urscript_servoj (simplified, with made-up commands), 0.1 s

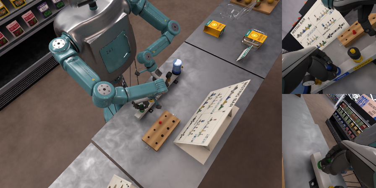R joints 81 12 -104 75 101 -103 -149, 391 -119 91, 0 -1 -100, -83 -56 0, 28, tips 15 25 124, 21 68 125, 4 68 125. L joints 54 24 -84 119 15 -101 91, 391 60 92, 0 1 -100, -99 -13 0, 28, tips 15 -23 124, 21 -66 125, 4 -67 126. Torso joints 401. Base. Camera 775 -449 1049, -39 35 -85, 76 64 -9
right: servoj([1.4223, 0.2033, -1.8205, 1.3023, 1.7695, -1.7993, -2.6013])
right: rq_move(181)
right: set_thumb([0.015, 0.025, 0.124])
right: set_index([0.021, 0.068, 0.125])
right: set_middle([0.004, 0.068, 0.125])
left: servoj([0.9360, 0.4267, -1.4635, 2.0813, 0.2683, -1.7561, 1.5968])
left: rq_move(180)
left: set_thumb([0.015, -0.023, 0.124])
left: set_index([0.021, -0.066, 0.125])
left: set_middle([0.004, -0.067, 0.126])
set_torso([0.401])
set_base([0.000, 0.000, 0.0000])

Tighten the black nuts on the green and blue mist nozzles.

right: servoj([1.4195, 0.2077, -1.8147, 1.2982, 1.7767, -1.7966, -2.5842])
right: rq_move(223)
right: set_thumb([0.015, 0.030, 0.123])
right: set_index([0.021, 0.065, 0.124])
right: set_middle([0.004, 0.064, 0.124])
left: servoj([0.9386, 0.4363, -1.4686, 2.0853, 0.2693, -1.7340, 1.5794])
left: rq_move(225)
left: set_thumb([0.016, -0.033, 0.122])
left: set_index([0.021, -0.063, 0.124])
left: set_middle([0.004, -0.063, 0.125])
